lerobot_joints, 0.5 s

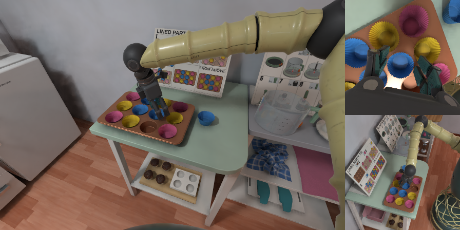R joints 118 9 75 103 106 87 -36, 622 149 856, 15 -21 -97, -82 -57 0, 72. Torso joints 408. Head 9 41. Camera 134 13 1264, 74 12 -66, 16 -99 0
{"j1.pos": 117.5, "j2.pos": 9.0, "j3.pos": 75.3, "j4.pos": 103.5, "j5.pos": 105.9, "j6.pos": 87.2, "j7.pos": -36.1, "grip.pos": 64, "t1.pos": 408.1, "pan.pos": 9.3, "tilt.pos": 41.3}

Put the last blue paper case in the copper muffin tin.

{"j1.pos": 119.8, "j2.pos": 17.2, "j3.pos": 74.9, "j4.pos": 108.4, "j5.pos": 106.2, "j6.pos": 88.2, "j7.pos": -39.4, "grip.pos": 72, "t1.pos": 408.1, "pan.pos": 9.3, "tilt.pos": 41.3}
